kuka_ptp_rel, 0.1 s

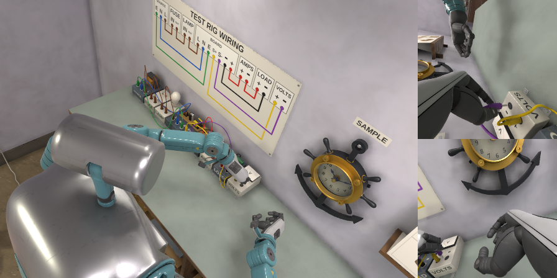R joints 43 55 -59 112 8 -31 127, 559 -162 125, 36 79 -50, 91 -42 0, 13, tips 17 27 106, 17 67 108, 6 44 74. L joints 66 16 -62 75 -120 49 126, 625 0 101, 56 0 -83, 0 100 0, 1, tips 15 -34 124, 16 -55 126, 6 -45 63. Torso joints 296. Base. Camera -79 -393 1136, 52 44 -73, 75 -65 13

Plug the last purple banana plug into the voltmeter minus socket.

R: GRIP(13.5)
L: PTP_REL {A1 0.09, A2 -0.24, A3 0.05, A4 -0.67, A5 0.30, A6 -0.14, A7 -0.53}
L: GRIP(0.0)
